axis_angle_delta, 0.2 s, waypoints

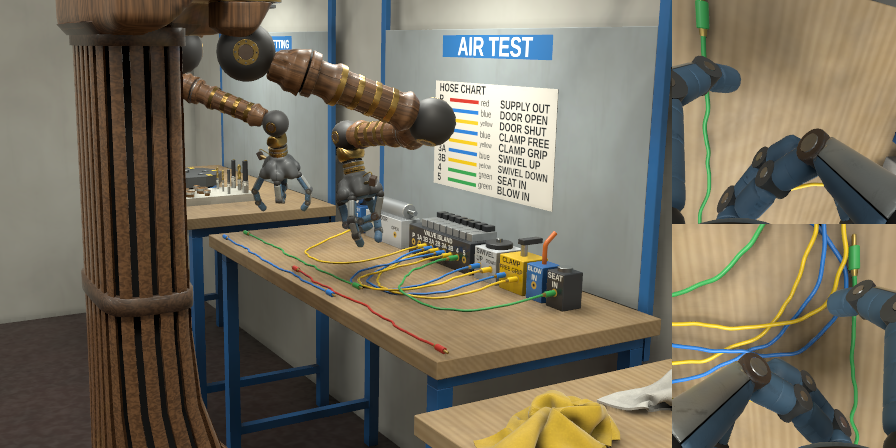R 513 -27 106, 9 -28 -95, -63 73 -28, 0, tips 0 35 115, 65 0 179, 0 -8 138, -64 0 179. L 504 520 105, 18 21 -96, 54 80 28, 0, tips 0 -35 115, 65 0 179, 0 8 138, -65 0 179. Base. Camera -643 -2087 628, 45 87 -20, 89 -46 0

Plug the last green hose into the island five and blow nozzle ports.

right position: -3.0 -2.2 -0.5; rotation: 0.24 0.00 -0.97 9.3; thumb: 0.0 0.0 0.7; index: 0.0 0.0 0.0; middle: 0.0 -0.8 -1.0; ring: 0.0 0.0 0.0
left position: -3.1 2.4 -0.3; rotation: -0.10 0.18 0.98 9.2; thumb: 0.0 0.1 0.7; index: 0.0 0.0 0.0; middle: 0.0 0.7 -1.0; ring: 0.0 0.0 0.0
base: 0.0 0.0 0.0
